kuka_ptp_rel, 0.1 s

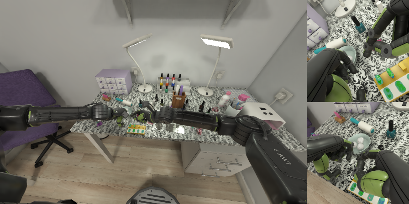R joints 72 17 -93 95 56 -34 94, 437 162 844, -34 69 -64, 94 28 -20, 0, tips 33 78 95, 29 110 121, 5 40 64, -10 37 59, -22 37 55. L joints 92 62 -115 119 42 -50 78, 470 236 809, -1 -8 -100, -100 2 0, 19, tips 17 -23 107, 17 -71 108, 7 -43 74, -10 -40 66, -21 -39 60. Torso joints 355. Base. Head 7 42. Camera 105 9 1330, 73 9 -68, 12 -99 0

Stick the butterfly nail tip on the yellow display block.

R: PTP_REL {A1 0.00, A2 0.06, A3 0.00, A4 0.04, A5 0.02, A6 0.04, A7 -0.02}
L: PTP_REL {A1 0.01, A2 -0.06, A3 0.01, A4 0.01, A5 0.00, A6 -0.07, A7 0.04}
L: GRIP(18.9)
SET_base({forward -0.1, left 18.0, turn_left -0.43})
